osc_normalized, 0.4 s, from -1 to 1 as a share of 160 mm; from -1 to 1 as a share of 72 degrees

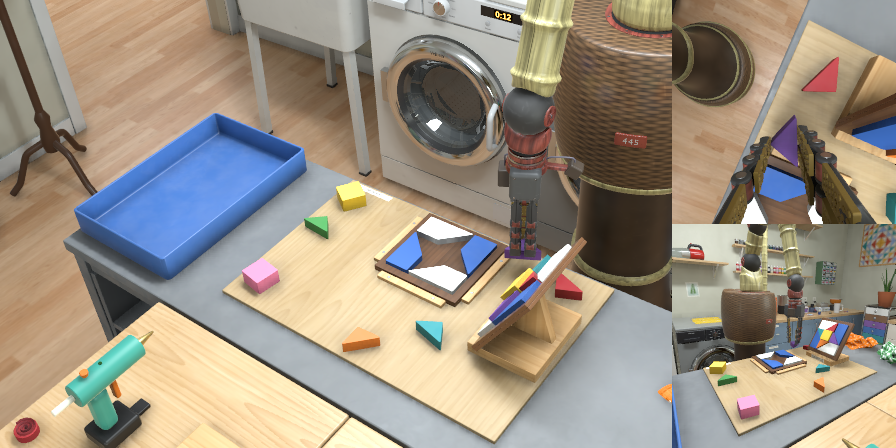R 501 -140 77, 0 0 -100, 99 17 0, 33. Camera 1734 114 1194, -68 -35 -64, -37 92 -10

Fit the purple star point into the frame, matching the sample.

[0.013, -0.428, 0.050, 0.001, 0.001, -0.377, 0.58]
